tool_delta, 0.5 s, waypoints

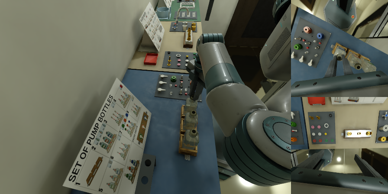R 412 386 1045, 0 100 0, 36 0 93, 128. L 196 506 418, 0 100 0, 39 0 -92, 20. Base. Camera 662, -5 77 64, 100 7 0

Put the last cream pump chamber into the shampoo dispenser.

R500500500 L500501499500500500516 B500500500
